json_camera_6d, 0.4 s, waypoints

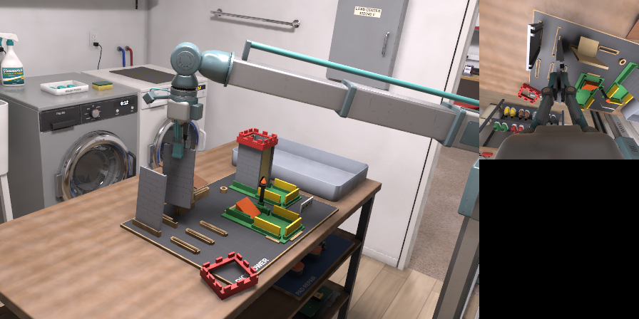R -149 -20 1111, -12 93 34, 32 -29 90, 4. Base. Camera 609, 10 -93 -36
{"arm": {"position": [-0.149, -0.020, 1.111], "rotation": [-0.942, -0.212, 0.261, 0.315, -0.290, 0.904], "gripper": 0.004}, "base": [0.000, 0.000, 0.000]}

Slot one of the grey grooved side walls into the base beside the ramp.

{"arm": {"position": [-0.095, -0.022, 1.112], "rotation": [-0.952, 0.000, -0.306, -0.285, -0.359, 0.889], "gripper": 0.000}, "base": [0.000, 0.000, 0.000]}
